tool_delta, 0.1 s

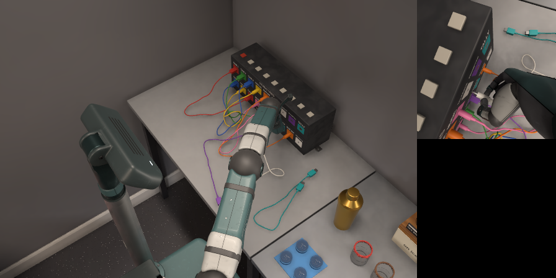R 179 1373 1181, -8 52 85, 30 82 -48, 1, tips 18 34 107, 19 56 109, 6 44 66. Base. Camera 1497, -5 78 62, 100 6 0

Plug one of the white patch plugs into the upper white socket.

R505501504499500501499t500502499i501496498m500500500 B500500500
